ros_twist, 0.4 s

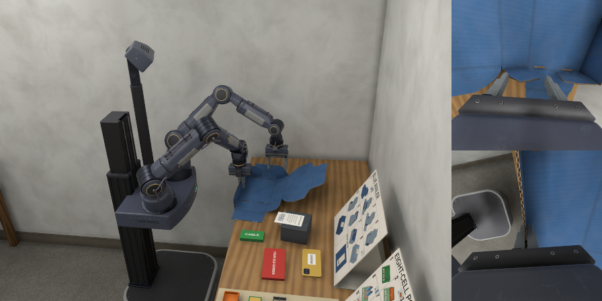R 410 104 29, 6 0 -100, 99 -9 6, 3. L 577 227 78, 3 0 -100, -100 9 -3, 77. Base. Camera 711 -1629 1127, -19 87 -45, 98 18 -6

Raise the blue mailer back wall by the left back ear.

right_twist: {linear: {x: -0.001, y: 0.000, z: 0.000}, angular: {x: 0.00, y: 0.00, z: 0.00}}
right_gripper: {position: 0.000}
left_twist: {linear: {x: -0.110, y: 0.011, z: 0.015}, angular: {x: 0.00, y: 0.00, z: 0.00}}
left_gripper: {position: 0.075}
cmd_vel: {linear: {x: 0.000, y: 0.000}, angular: {z: 0.000}}
